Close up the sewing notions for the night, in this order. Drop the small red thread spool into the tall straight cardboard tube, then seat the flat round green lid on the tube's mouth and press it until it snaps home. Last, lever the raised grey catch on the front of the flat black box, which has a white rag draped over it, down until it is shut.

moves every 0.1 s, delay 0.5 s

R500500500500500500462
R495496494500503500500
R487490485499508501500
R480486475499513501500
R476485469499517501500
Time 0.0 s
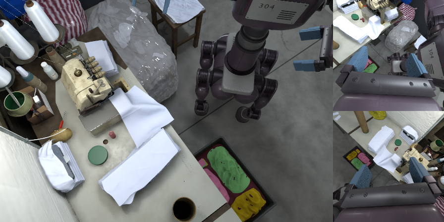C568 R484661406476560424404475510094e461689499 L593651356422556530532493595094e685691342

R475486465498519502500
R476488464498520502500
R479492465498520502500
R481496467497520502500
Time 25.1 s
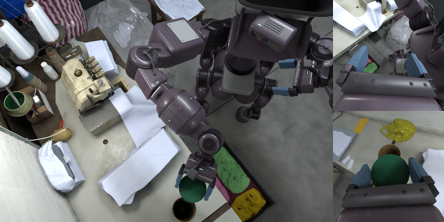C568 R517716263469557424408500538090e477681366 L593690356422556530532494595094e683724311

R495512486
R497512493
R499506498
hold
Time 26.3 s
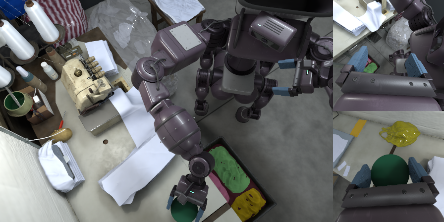C568 R512723249469557424408500538090e481686358 L593690356422556530532493595094e683724311

R500501500
R500503500
R500505500
R500506500
R500508500
R500510499
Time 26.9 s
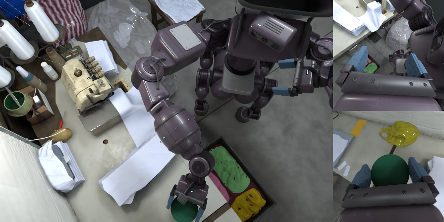C568 R512723249469557424408500538090e481686358 L593690356422556530532493595094e683724311

R500513499
R499515499
R498515499
R499502499500500500500 L499501499
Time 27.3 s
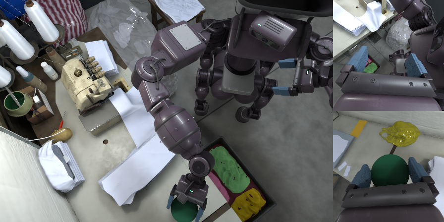C568 R512724249469556423408501538090e481686358 L593690356422556530532494595094e683724311

R499500498501500501500 L499501498
hold
hold
hold
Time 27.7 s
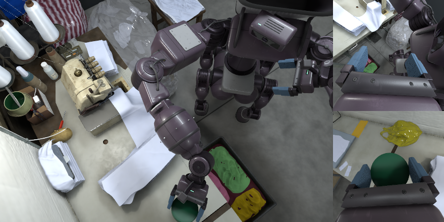C568 R512726250470557423407502538090e481687358 L593690356422556530532493595094e683725311

hold
R498498500503501499500
R498496500506501498500
R499496499507500498500
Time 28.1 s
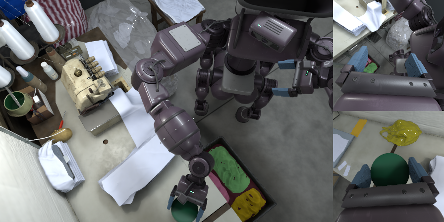C568 R512726249470557424407501538090e481687358 L593690356422556530532494595094e683725311

R500498499507500498500
R500500499507500497500
R500502499506500497500
R500503499505500498500
